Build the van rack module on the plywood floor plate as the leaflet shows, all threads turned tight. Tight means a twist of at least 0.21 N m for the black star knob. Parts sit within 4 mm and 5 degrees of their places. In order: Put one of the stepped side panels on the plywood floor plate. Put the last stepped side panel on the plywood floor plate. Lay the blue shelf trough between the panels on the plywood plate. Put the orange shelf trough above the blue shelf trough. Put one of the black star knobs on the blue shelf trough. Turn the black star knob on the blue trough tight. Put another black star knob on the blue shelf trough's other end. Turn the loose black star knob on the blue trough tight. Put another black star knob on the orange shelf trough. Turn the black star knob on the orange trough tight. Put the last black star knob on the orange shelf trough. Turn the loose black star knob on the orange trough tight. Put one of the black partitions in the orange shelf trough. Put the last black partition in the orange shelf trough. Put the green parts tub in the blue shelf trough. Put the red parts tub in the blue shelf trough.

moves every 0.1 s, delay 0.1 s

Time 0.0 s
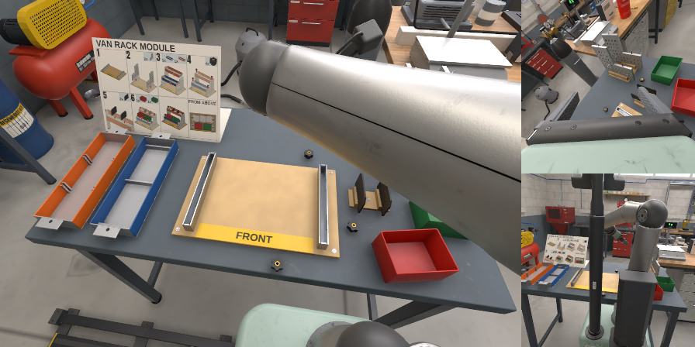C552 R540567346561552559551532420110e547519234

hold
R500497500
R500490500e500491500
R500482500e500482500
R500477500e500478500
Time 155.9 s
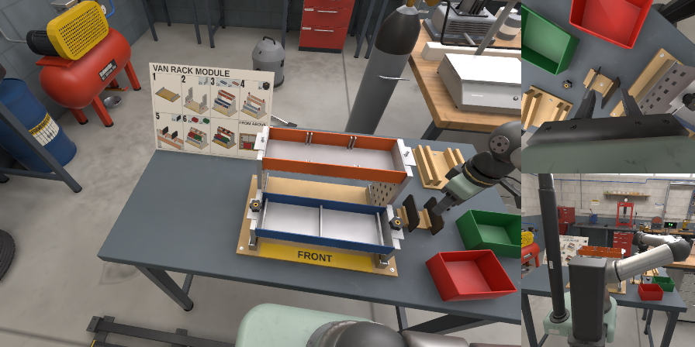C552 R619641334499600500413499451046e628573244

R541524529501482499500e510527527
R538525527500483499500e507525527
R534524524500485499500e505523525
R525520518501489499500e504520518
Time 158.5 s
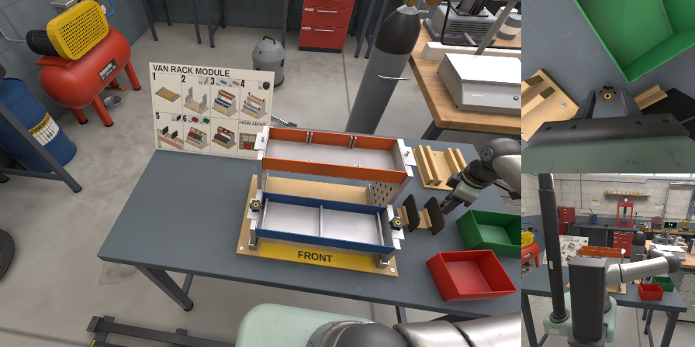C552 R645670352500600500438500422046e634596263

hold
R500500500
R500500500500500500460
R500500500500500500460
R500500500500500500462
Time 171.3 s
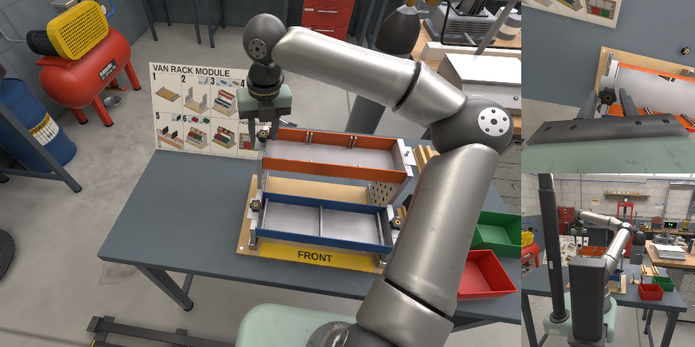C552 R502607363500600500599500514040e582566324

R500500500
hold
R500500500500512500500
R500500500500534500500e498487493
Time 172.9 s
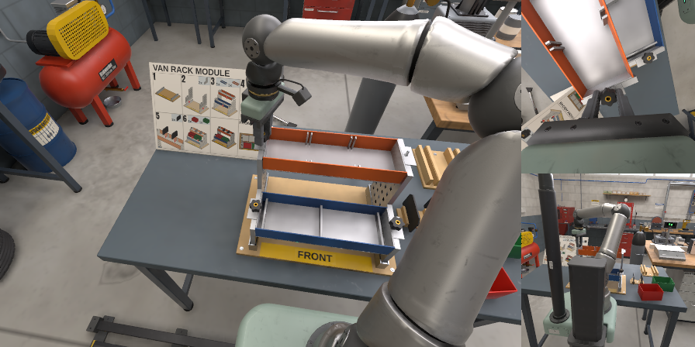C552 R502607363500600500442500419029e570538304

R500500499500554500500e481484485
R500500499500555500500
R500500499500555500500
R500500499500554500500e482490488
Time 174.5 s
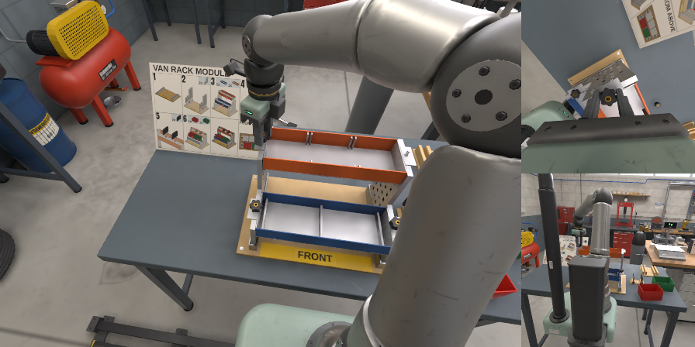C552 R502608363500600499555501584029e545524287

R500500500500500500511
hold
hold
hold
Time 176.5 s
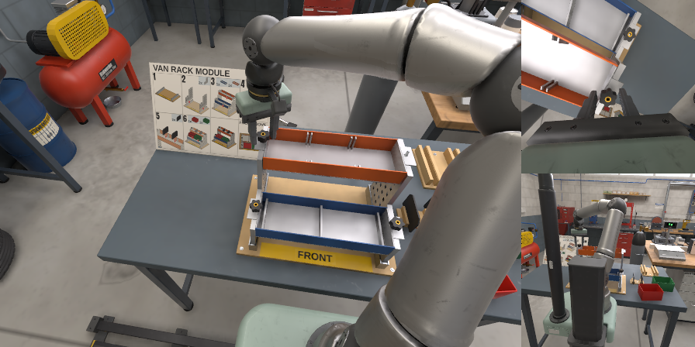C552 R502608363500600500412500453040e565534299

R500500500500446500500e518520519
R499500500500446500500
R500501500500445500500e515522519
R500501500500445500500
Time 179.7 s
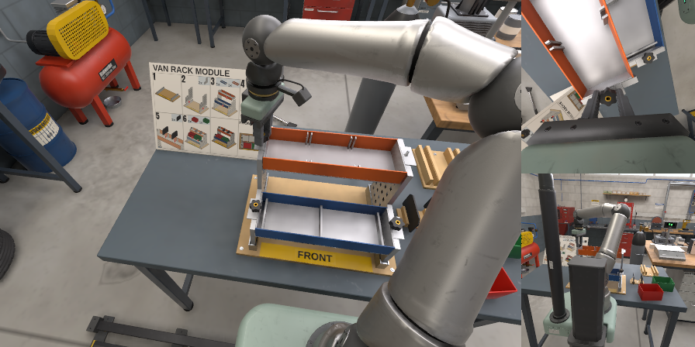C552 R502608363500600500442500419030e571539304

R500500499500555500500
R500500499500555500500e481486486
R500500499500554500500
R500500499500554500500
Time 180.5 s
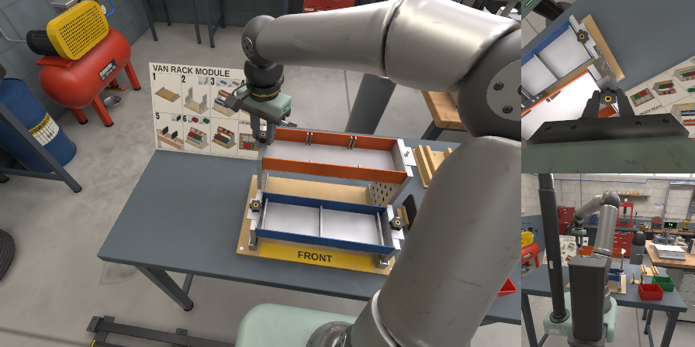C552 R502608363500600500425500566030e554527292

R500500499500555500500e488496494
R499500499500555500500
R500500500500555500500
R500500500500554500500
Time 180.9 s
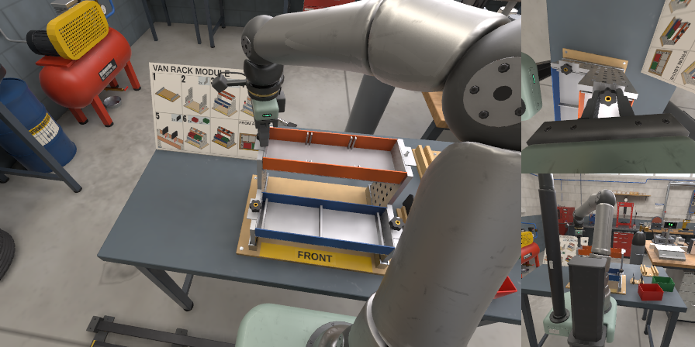C552 R502608363500600500499500600030e548525289

R500500500500551500500
R500500500500532500500
hold
hold
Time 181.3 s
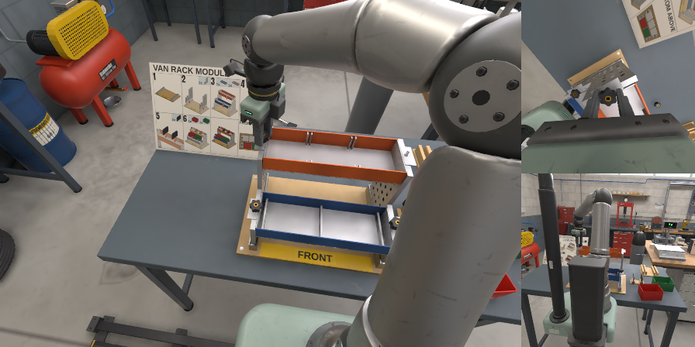C552 R502608363500600500555500584030e544524287

R500500500500500500500
hold
R500500500500500500510
hold
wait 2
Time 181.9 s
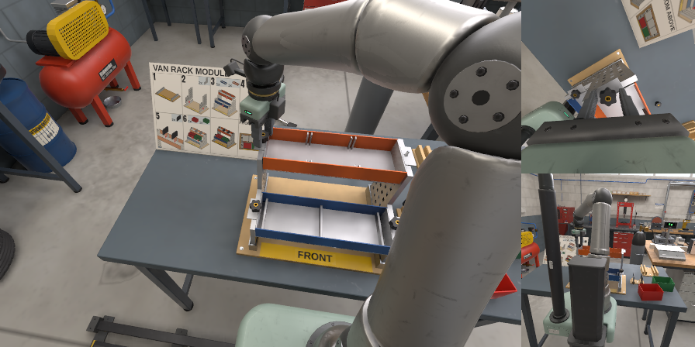C552 R502608363500600500555500584040e544524287

R500500500500496500500e504501501
R500500500500477500500e507502503
R500500500500456500500
R500500500500447500500
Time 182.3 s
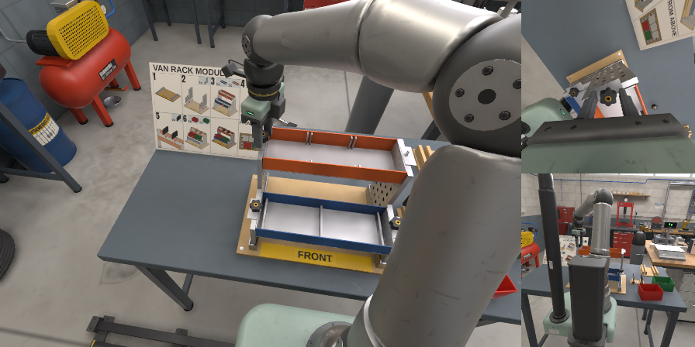C552 R502608363500600500542500591040e546524287

R500501500500446500500e511503506
R500501500500445500500
R500500500500445500500
R500500500500445500500e515506508
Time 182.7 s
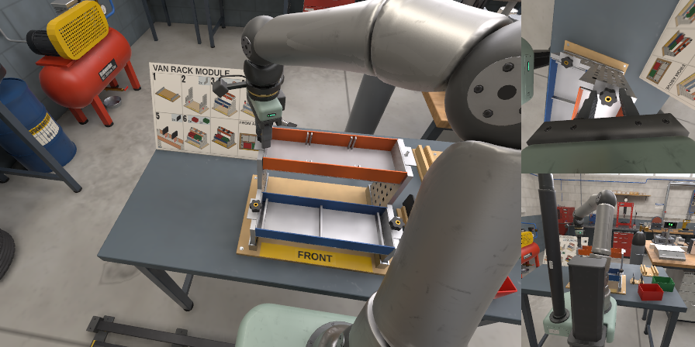C552 R502608363500600500462500593040e550526289

R500500500500445500500
R501500500500445500500e518508511
R499500500500445500500
R500500500500445500500
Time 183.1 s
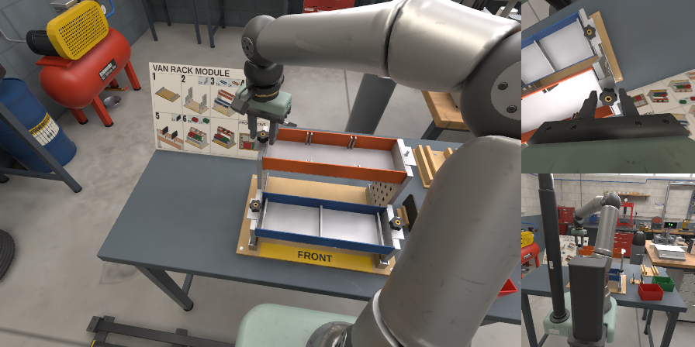C552 R502608363500600500406500534040e557528293

R500500500500446500500e519513515
R500500500500446500500
R501501501500445500500e520518518
R500500500500445499500
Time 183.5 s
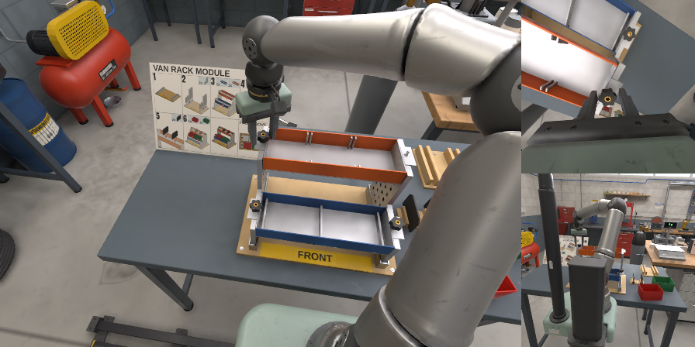C552 R502608363500600500412500453040e565534299

R500500500500445499500e518520518
R499500499500446500500
R500501500500446500500
R500500500500445500500e514524519
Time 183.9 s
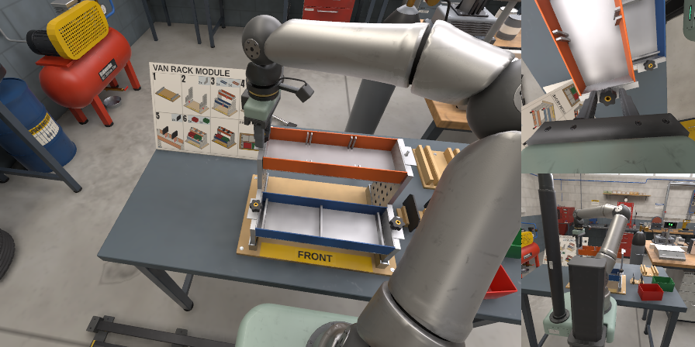C552 R502608363500600500476500403040e573542307

R500500500500445500500
R500501500500446500500e511524519
R500500499500445499500
R500501500500445499500e506524517
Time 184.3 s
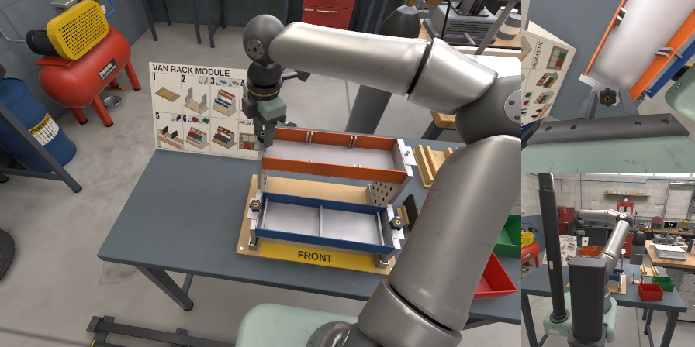C552 R502608363499600500556501417040e579553315

R500501500500445500500
R500500500500445500500e504525516
R500500500500450500500
R500500500500469500500
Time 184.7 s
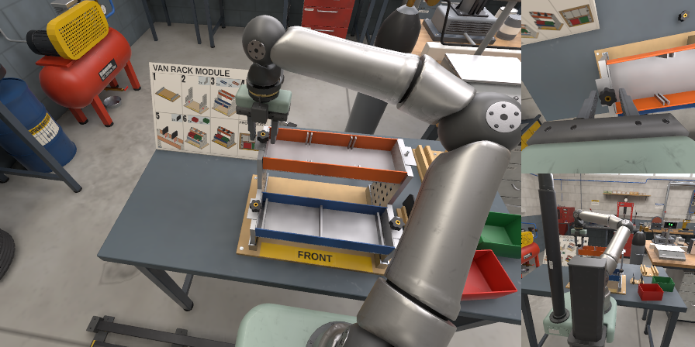C552 R502608363500600500599500486040e582563322

R500500500500489500500
hold
R500500500500500500460
R500500500
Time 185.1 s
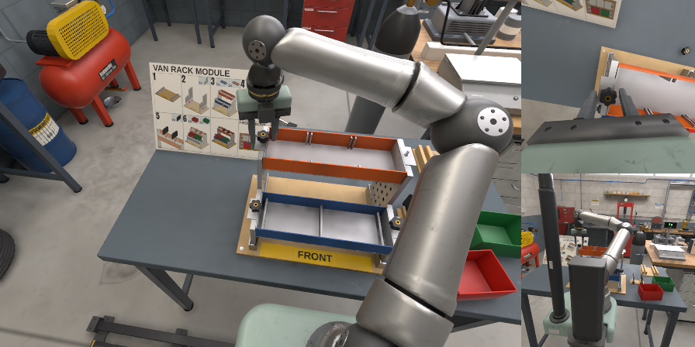C552 R502608363500600500599500514040e582566324

hold
hold
R500500500500504500500
R500500500500523500500e499492495
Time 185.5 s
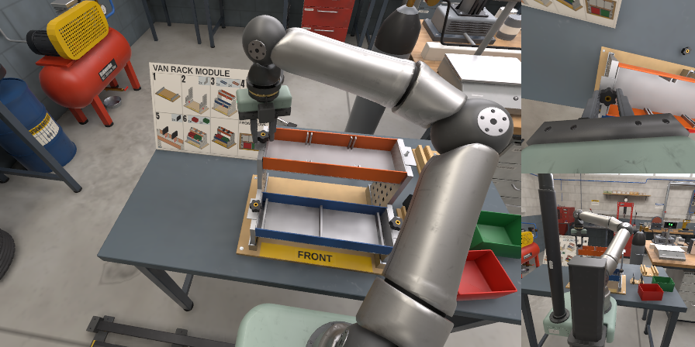C552 R502608363500600500599500514029e582566324

R500500500500544500500
R500500500500553500500e496478486
R500500500500555500500
R500500500500555500500e493477485
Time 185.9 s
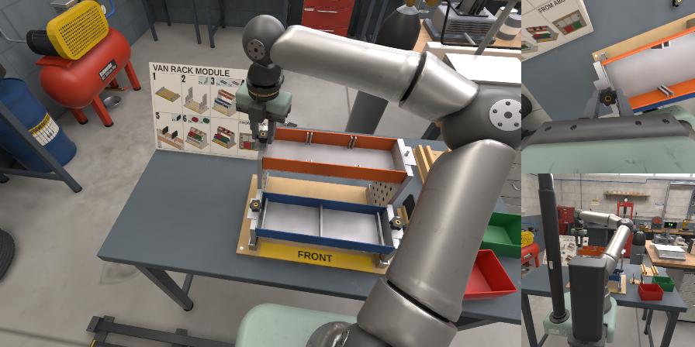C552 R502608363500600500587500451029e581560320

R500500500500555500500
R500500500500555500500
R500500500500555500500e489477483
R500500500500555500500
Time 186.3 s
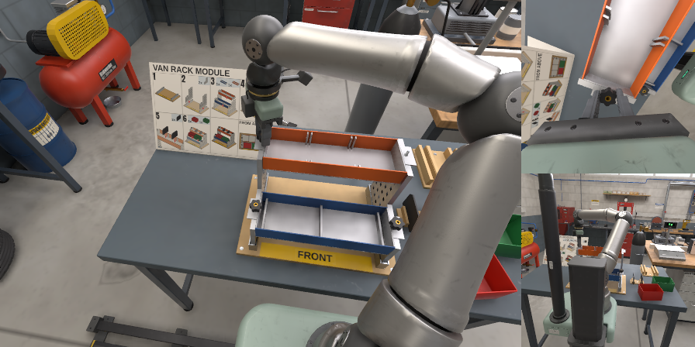C552 R502608363500600500522500402029e577549312

R500500500500555500500e486479483
R500500500500555500500
R500500499500555500500
R500500499500555500500e482482483
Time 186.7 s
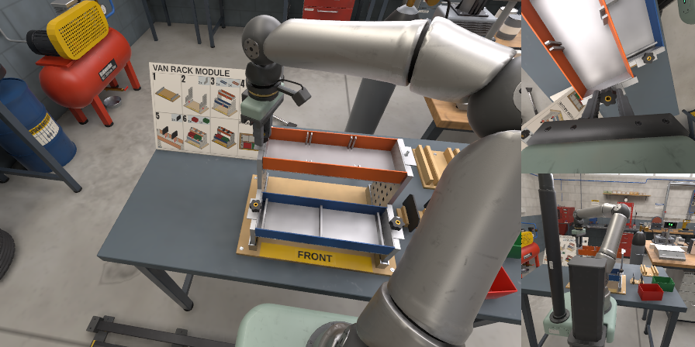C552 R502608363500600500442500419029e571539305

R500501499500555500500
R500500499500554500500
R500500499500554500500e482487486
R500500499500555500500
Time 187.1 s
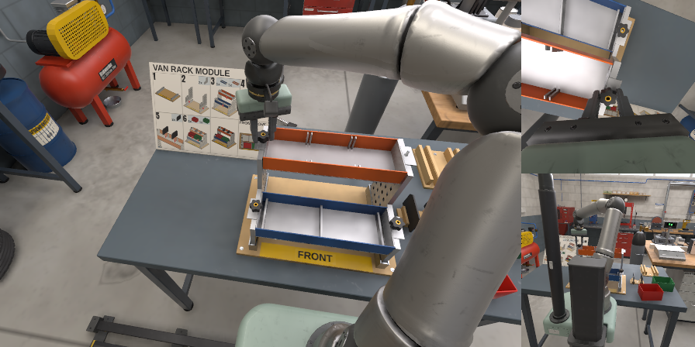C552 R502608363500600500401500488029e562532297

R500500499500555500500
R500500499500555500500e484492489
R500500499500554500500
R500500499500554500500
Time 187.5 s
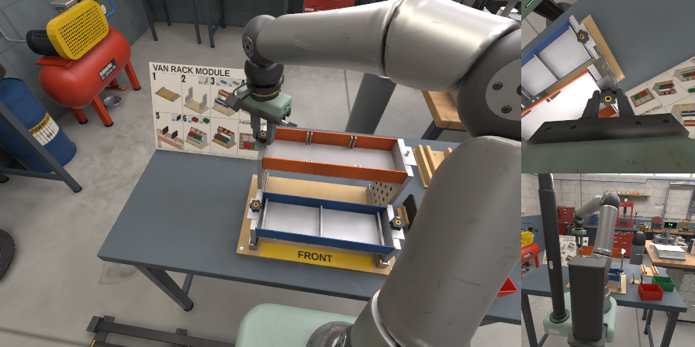C552 R502608363500600500425500566029e554527292

R499500499500555500500
R499500499500555500500e489496494
R500500500500554500500
R500500500500554500500
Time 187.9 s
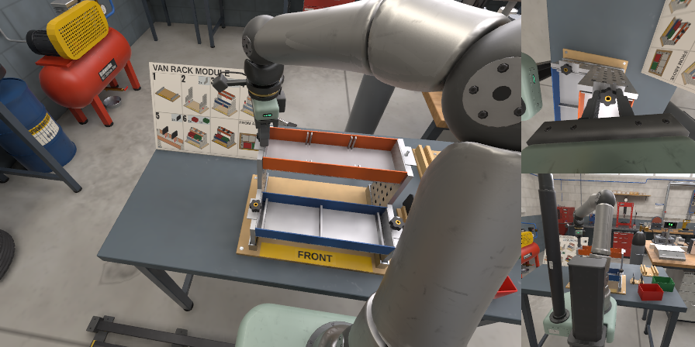C552 R502608363500600500499500600029e548525289

R499500500500551500500
R500500500500532500500
R500500500500511500500
hold
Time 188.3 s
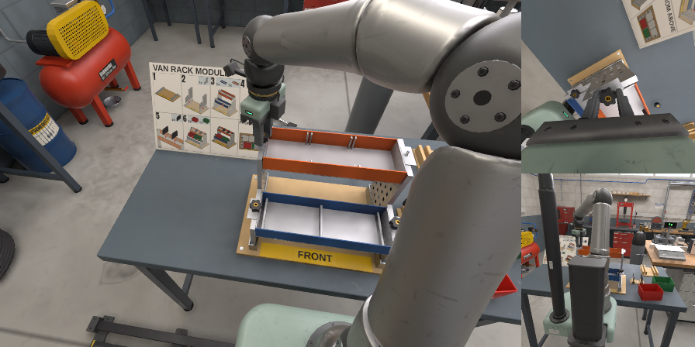C552 R502608363500600500555500584029e544524287

hold
R500500500500500500511
hold
hold
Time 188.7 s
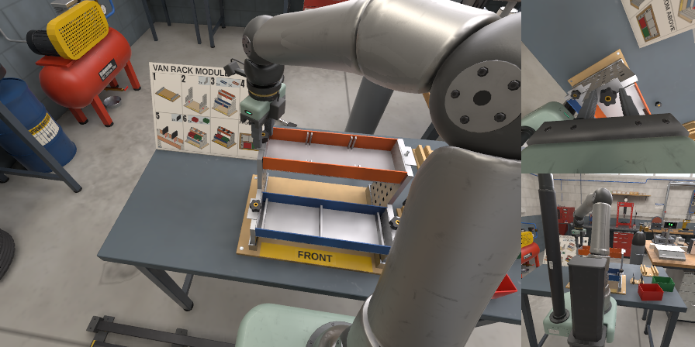C552 R502608363500600500555500583040e544524287

hold
R500500500500487500500e505501503
R500500500500465500500
R500501500500450500500
R499501500500446500500e510503505
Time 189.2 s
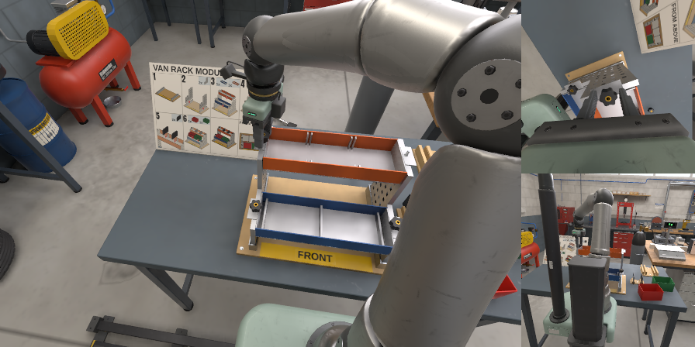C552 R502608363500600500533500594040e546525288

R500500500500446500500
R501500500500445500500e513504506
R500500500500445500500
R500500500500445500500e515506509
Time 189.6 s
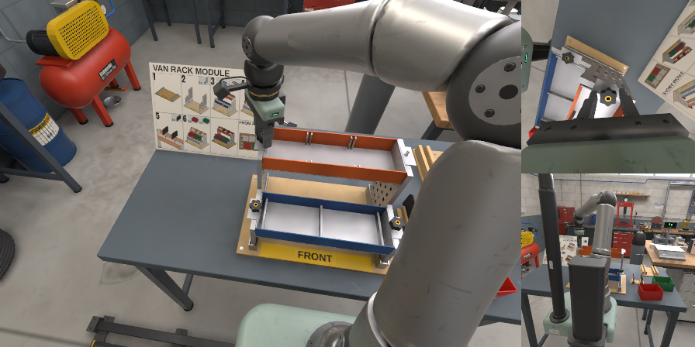C552 R502608363500600500453500588040e551526290

R500500500500445500500
R500500500500445500500e518509511
R500500500500446500500
R500500500500446500500e519512514
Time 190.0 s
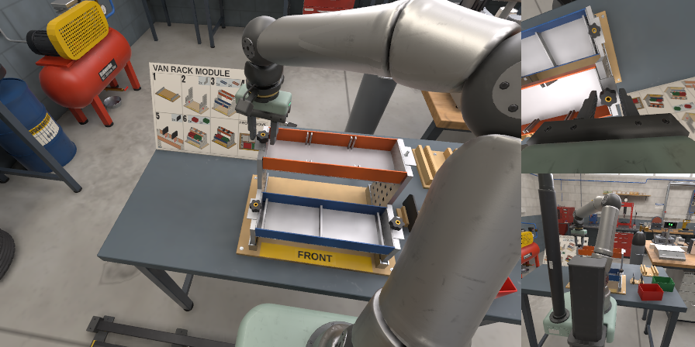C552 R502608363500600500403500523040e558529294

R500500500500445500500
R500501500500445500500
R500501500500445500500e520518517
R500500500500445500500
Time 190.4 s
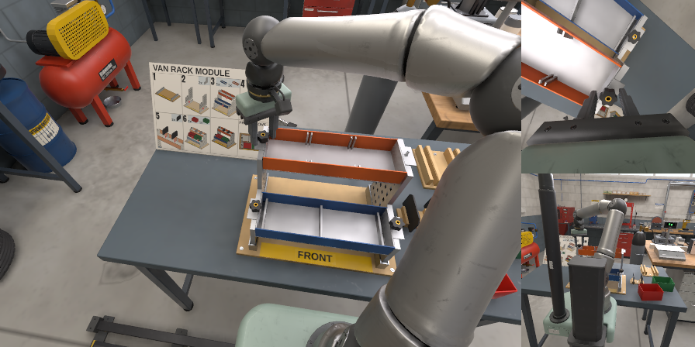C552 R502608363500600500417500444040e566534300

R500500501500446500500e518521519
R499500500500446499500
R500501500500445500500e515523519
R500500500500445500500
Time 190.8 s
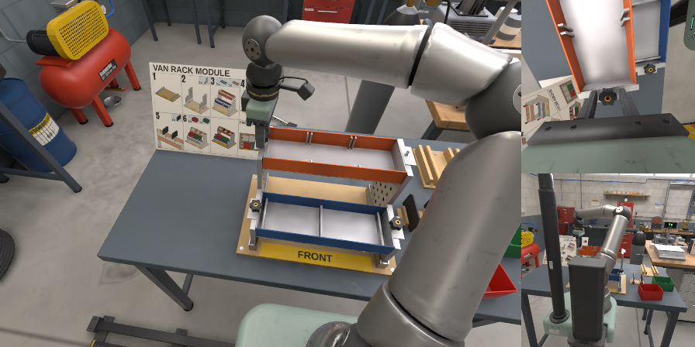C552 R502608363500600500486500401040e574543308

R501500500500445500500e512524518
R499500499500445500500
R500501500500446500500e508524517
R500500500500445500500
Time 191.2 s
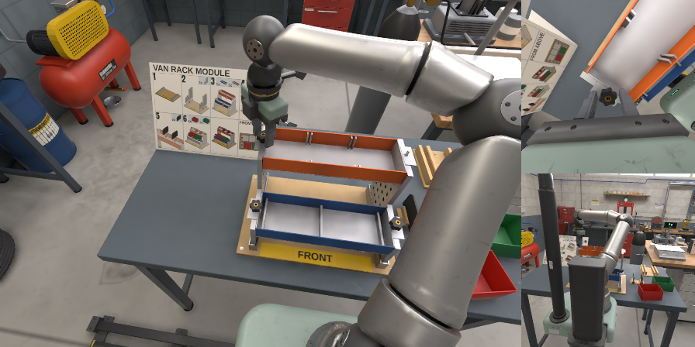C552 R502608363500600500564500423040e579554315

R500500500500457500500
R499500500500480500500
hold
hold
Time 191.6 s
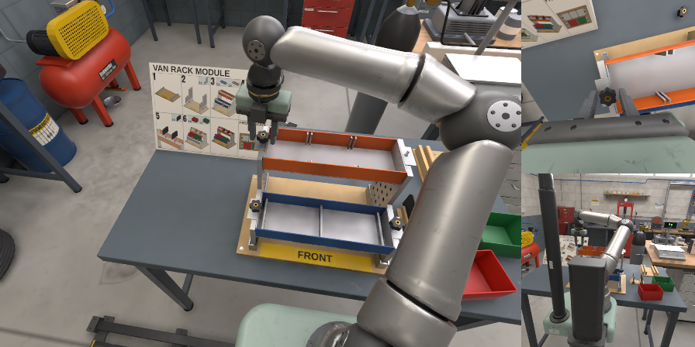C552 R502608363500600500596500473040e581561320

R501501500500501500460
hold
R500500500
hold
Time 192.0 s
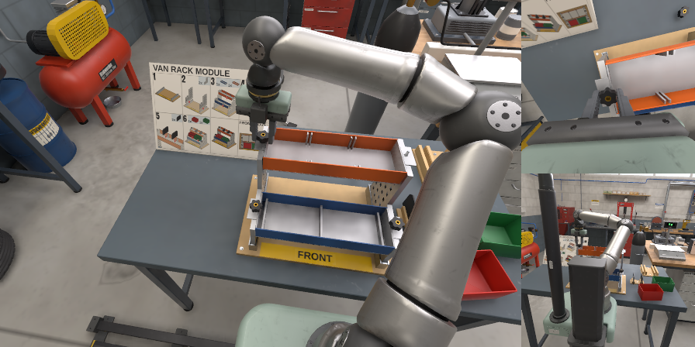C552 R502608363500600500596500473030e581561320

R500500500500511500500e500498499
R500500500500531500500
R500500500500545500500e495481487
R500500500500550500500
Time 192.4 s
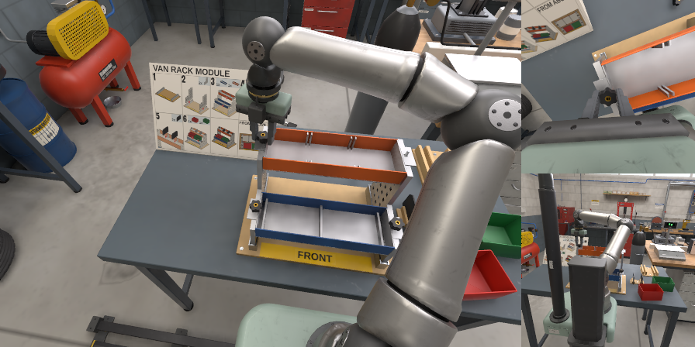C552 R502608363500600500588500452030e581559319

R500500500500550500500e492479485
R500500500500550500500
R500500500500550500500e490479484
R500500500500550499500
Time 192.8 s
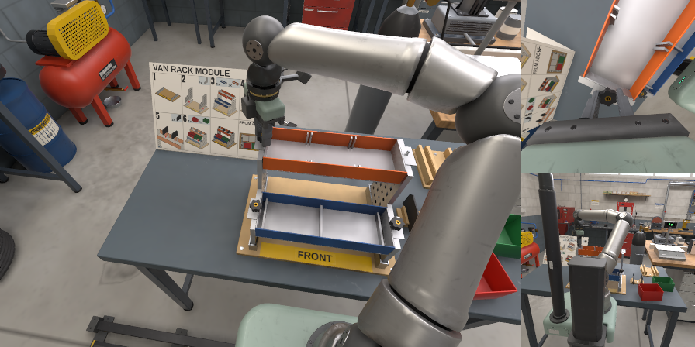C552 R502608363499600500531500405030e577549312

R500500500500550500500e487480484
R500500500500550500500
R500500499500550499500e484481484
R500500499500550499500
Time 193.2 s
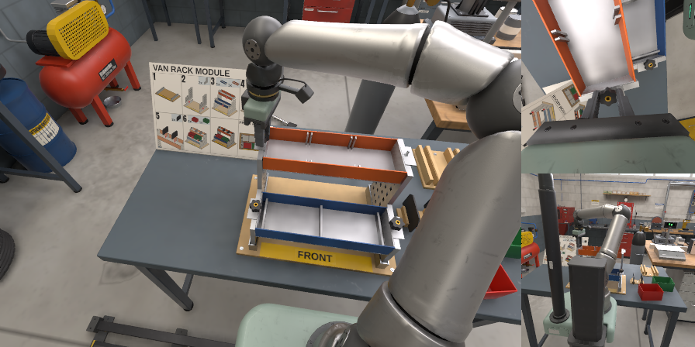C552 R502608363499600500457500410030e571540305

R500500499500550500500
R500500499500550500500e482486486
R500500499500550500500
R500500499500550500500
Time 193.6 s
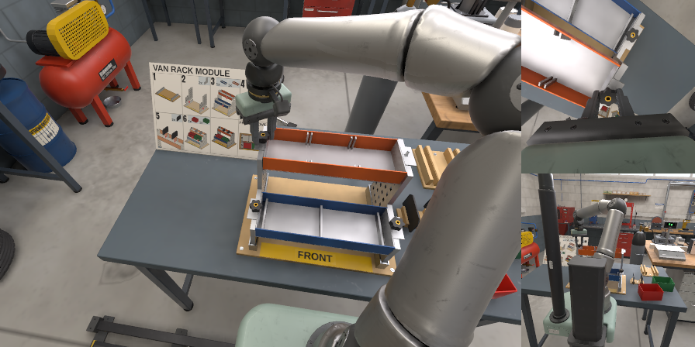C552 R502608363500600500406500465030e564533298

R500500499500550500500e483490489
R500500499500549500500
R500500499500549500500
R500500499500550500500e486494492
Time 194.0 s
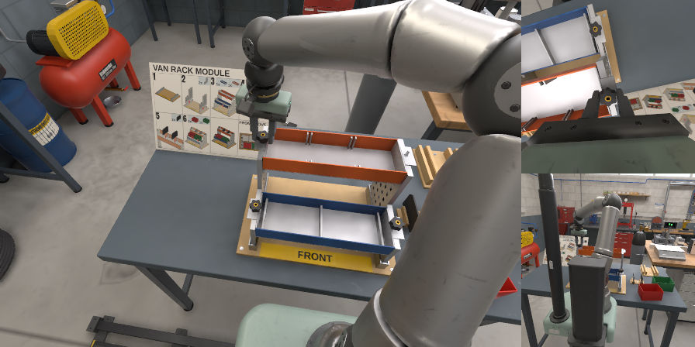C552 R502608363500600500408500539030e556528293

R499500499500549500500
R499500499500547500500
R499500499500544500500
R500500499500541500500
